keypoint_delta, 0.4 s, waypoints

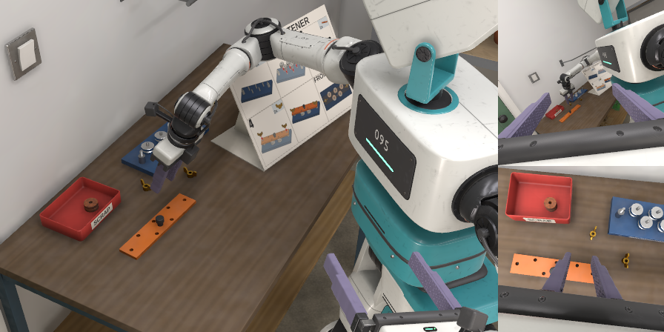R -196 1073 1261, -32 92 21, 54 0 84, 42. L 186 752 700, -27 7 96, 94 23 25, 128. Base. Camera 1157, 0 63 78, 100 0 0

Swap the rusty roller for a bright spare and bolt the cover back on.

R500516429495496510489496502 L500500500501501500501501500 B500500500
